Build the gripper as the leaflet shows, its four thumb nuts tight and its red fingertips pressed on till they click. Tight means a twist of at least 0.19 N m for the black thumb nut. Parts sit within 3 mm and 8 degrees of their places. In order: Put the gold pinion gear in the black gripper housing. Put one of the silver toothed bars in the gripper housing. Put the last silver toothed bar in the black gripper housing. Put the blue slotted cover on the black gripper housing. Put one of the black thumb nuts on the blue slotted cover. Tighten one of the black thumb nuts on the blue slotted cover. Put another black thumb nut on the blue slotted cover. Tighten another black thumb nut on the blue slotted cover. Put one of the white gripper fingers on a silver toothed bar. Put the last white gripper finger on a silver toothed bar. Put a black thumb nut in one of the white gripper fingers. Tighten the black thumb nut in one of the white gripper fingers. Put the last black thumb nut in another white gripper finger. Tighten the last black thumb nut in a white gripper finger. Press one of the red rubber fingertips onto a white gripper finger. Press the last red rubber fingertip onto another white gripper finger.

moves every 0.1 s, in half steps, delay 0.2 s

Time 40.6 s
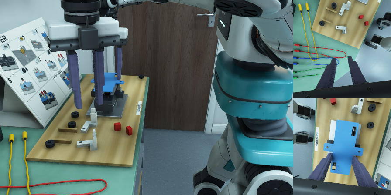C527 R470591465500600501400500506059e515522526 L473568376500600500589500545034e528499325

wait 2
R500500500
R500502500
R500504500
R500506500
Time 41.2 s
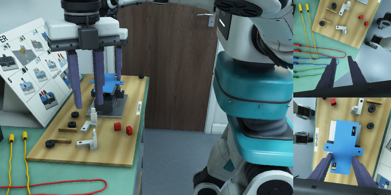C527 R470591465500600500400500506059e515522526 L473568376500600500589500545034e528499325

R500508500
R500510500
R500510500
R502508499499500498500
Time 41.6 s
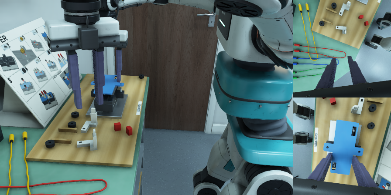C527 R470593465500600500400500506059e514523526 L473568376500600500589500545034e528499325

R502508499
R500508500
R500510500
R500510500
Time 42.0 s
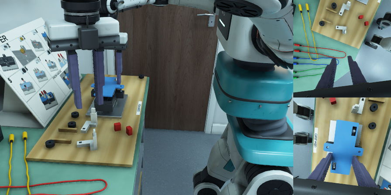C527 R470595465500600500400500506059e514524526 L473568376500600500589500545034e528499325

R500508500
R500508500
R500508500
R500510500
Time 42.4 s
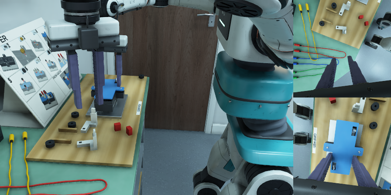C527 R470597465500600500400500506059e514526526 L473568376500600500589500545034e528499325

R500508500
R500504500
R500502500
hold
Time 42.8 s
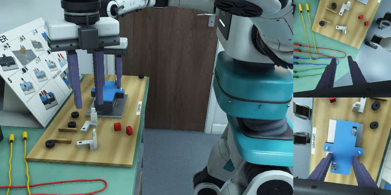C527 R470599465500600500400500506059e514526526 L473568376500600500589500545034e528499325

hold
R500502500500500500510
R500502500500500500509
hold
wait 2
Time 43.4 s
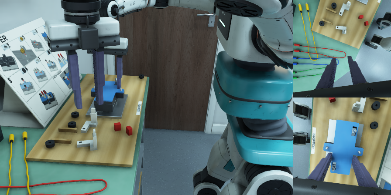C527 R470599465500600500400500506069e514526526 L473568376500600500589500545034e528499325

R500500500
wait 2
R501484502
R504472509500496500470
R515476533500482500500
R528486558500464500500
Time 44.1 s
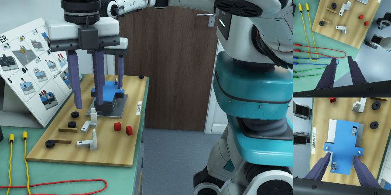C527 R470598465500600500400500506068e514526526 L473568376500600500589500545034e528499325

R539492582500444500500
R546498596499426498500e555494588
R547500601501416497500
R547500601502410499500
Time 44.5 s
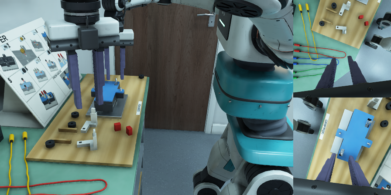C527 R476594478499600500402499479038e520524539 L473568376500600500589500545034e528499325

R547502601502406499500
R548508600501406497500
R547516598501408497500
R545526595502412499500
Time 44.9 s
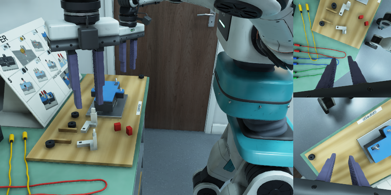C527 R486594500499600500437499422038e536525557 L473568376500600500589500545034e528500325

R538542580502424499500e567510537
R529554562502440499500e550512525
R516548535502460499500
R507538514502476499500
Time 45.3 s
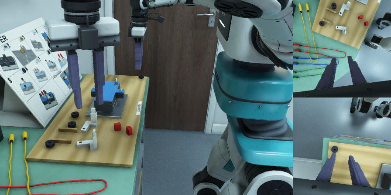C527 R496600521500600499498499400038e553528569 L473568376500600500589500545034e528500325

R501520504
hold
R500500500500500500500
hold
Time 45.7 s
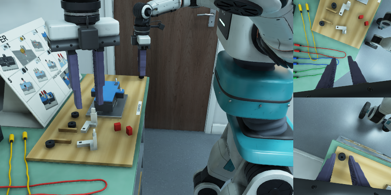C527 R498609526500600500519500402038e557531571 L473568376500600500589500545034e528499325

hold
R500516500
R500532500
R500526500
hold
